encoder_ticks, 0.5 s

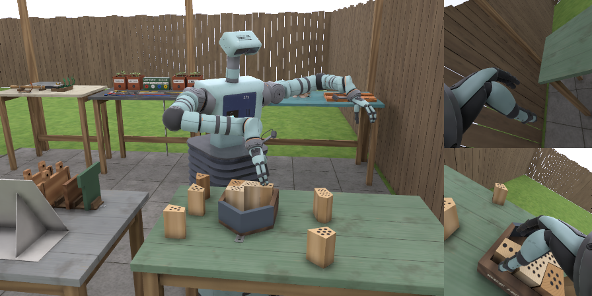R joints 78 62 -73 110 73 -96 150, 570 -199 962, 24 25 -94, 73 -68 0, 72, tips 13 -3 105, 18 81 105, 3 82 105. L joints 5 96 10 116 85 -58 53, 491 415 1072, 26 0 -97, -97 2 -26, 68, tips 13 1 105, 18 -79 106, 3 -79 105. Torso joints 246. Base. Camera 1600 -1014 1491, -81 50 -30, 52 85 -2
2937,2749,1218,3296,2879,958,3757,72,13,-3,105,18,81,105,3,82,105,2101,3139,2161,3369,3014,1393,2649,68,13,1,105,18,-79,106,3,-79,105,246,0,0,2048

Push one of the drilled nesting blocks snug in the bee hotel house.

2904,2732,1208,3280,2828,985,3757,51,13,9,104,18,72,105,3,73,105,2101,3140,2161,3368,3014,1393,2649,68,13,1,105,17,-80,106,3,-79,105,246,0,0,2048
